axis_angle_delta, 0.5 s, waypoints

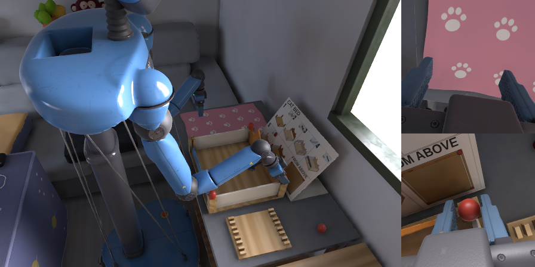R 596 -204 132, 56 -10 -82, -17 -99 0, 35. L 378 427 80, 0 0 -100, 0 -100 0, 94. Base. Camera 55 -866 1082, 19 72 -67, 97 -25 0

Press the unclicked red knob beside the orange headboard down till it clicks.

right position: 0.4 -0.1 2.9; gripper: 0.0
base: 0.0 0.0 0.0
